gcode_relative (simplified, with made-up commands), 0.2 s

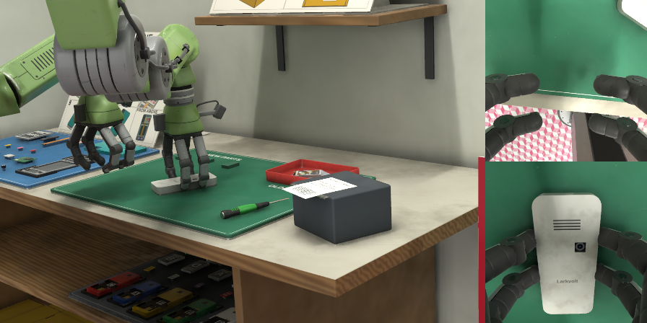R 515 142 845, 1 -1 -100, -38 -93 1, 45, tips 18 -29 146, 18 32 146, -18 32 146, -18 -30 145. L 386 229 881, 0 0 -100, 9 -100 0, 40, tips 18 28 131, 18 -28 131, -18 -28 130, -18 28 130. Base. Camera -476 -1014 1245, 68 69 -24, 70 -71 -7

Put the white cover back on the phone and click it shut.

T1 G91 G1 X-0.1 Y0.2 Z3.4 A0.0 B0.0 C0.0 S30.3
T1 M100 (thumb) 0.0 -1.6 0.3
T1 M100 (index) 0.0 1.7 1.2
T1 M100 (middle) 0.0 1.7 1.2
T1 M100 (ring) 0.0 -1.5 0.4
T2 G91 G1 X0.0 Y0.0 Z0.0 A0.0 B0.0 C0.0 S40.0
